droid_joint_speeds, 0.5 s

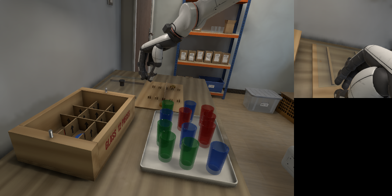R joints 44 22 97 8 25 -16, 590 -447 140, 11 5 -99, 71 -70 4, 8, tips 21 52 177, 34 81 178, 9 82 178, -14 57 94, -30 55 84. Torso joints 475. Base. Camera 626 284 376, -5 -91 -42, -100 3 6

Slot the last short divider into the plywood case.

[0.38, 0.19, -0.23, 0.77, 0.50, -1.57, 0.94, 0.000, 0.000, 0.000, 0.000, 0.000, 0.000, 0.000, 0.000, 0.000, 0.000, 0.000, 0.000, 0.000, 0.000, 0.000, 0.000, 0.000, 0.000, 0.000]
